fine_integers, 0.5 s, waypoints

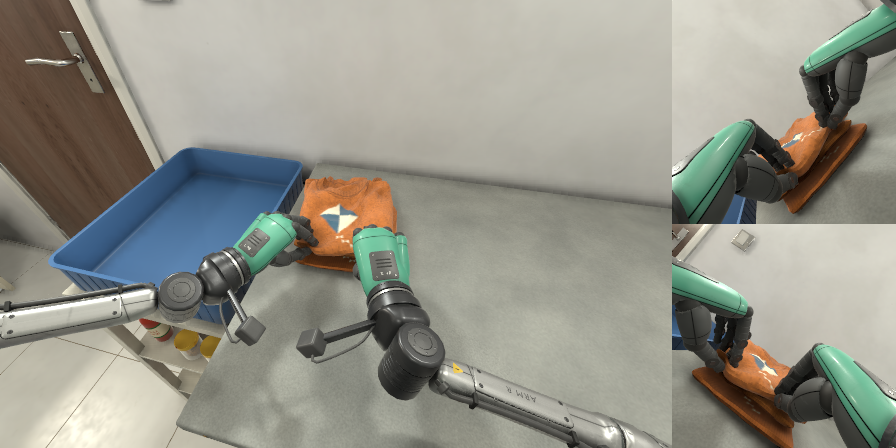R 524 -25 860, 71 9 -70, 70 9 71, 0, tips 13 40 124, 18 51 126, 3 48 126, -13 47 122, -27 49 109. L 547 65 846, 56 -44 -70, -54 45 -71, 3, tips 16 -35 125, 21 -52 126, 4 -52 125, -13 -48 122, -27 -48 110. Base. Head 2 32. Camera 191 3 1237, 72 3 -69, 3 -100 -1
52395,-2466,86028,16497,18867,7883,0,1253,3991,12447,1762,5106,12556,330,4819,12612,-1259,4693,12205,-2719,4906,10930,54739,6529,84606,-11182,23695,-9776,278,1638,-3469,12482,2111,-5250,12614,384,-5245,12523,-1281,-4752,12192,-2723,-4846,10953,0,0,0,312,5513

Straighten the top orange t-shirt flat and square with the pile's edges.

52195,-2472,85828,16499,18871,7877,0,1770,6336,11524,1944,3668,12016,453,4084,12224,-1254,4724,12201,-2753,4933,10929,54339,6517,84606,-11176,23707,-9772,0,1702,-5518,11734,1991,-3989,12115,431,-4697,12240,-1272,-4770,12174,-2716,-4842,10953,5,14,1,340,5537
